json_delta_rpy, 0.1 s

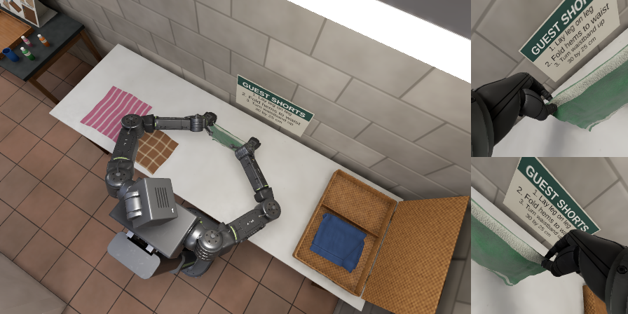R 613 -95 278, 9 0 -100, 100 0 9, 0, tips 14 35 103, 14 48 104, 6 38 52, -8 36 47, -18 35 43. L 614 158 279, 9 0 -100, -100 0 -9, 0, tips 13 -34 103, 14 -47 104, 6 -38 53, -8 -36 47, -18 -35 43. Base. Camera 94 -281 1583, 30 16 -94, 54 -84 3

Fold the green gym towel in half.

{}
